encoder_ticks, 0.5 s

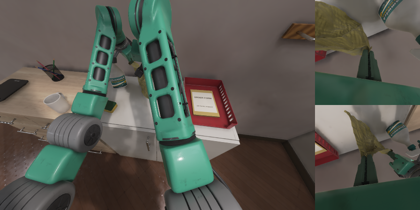R joints -36 75 17 30 146 107 165, 639 228 393, 46 32 -83, -34 92 17, 2. L joints 11 60 24 40 139 119 105, 735 382 336, 46 10 -88, 34 90 27, 2. Torso joints 164. Base. Head 23 52. Camera 269 29 660, 57 24 -79, 38 -92 0
1637,2899,2244,2388,3704,3263,3922,2,2175,2733,2322,2507,3633,3405,3237,2,164,0,0,2048,2304,2639

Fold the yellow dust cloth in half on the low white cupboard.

1632,2894,2250,2389,3701,3281,3916,0,2179,2725,2334,2509,3621,3429,3221,4,164,0,0,2048,2304,2639
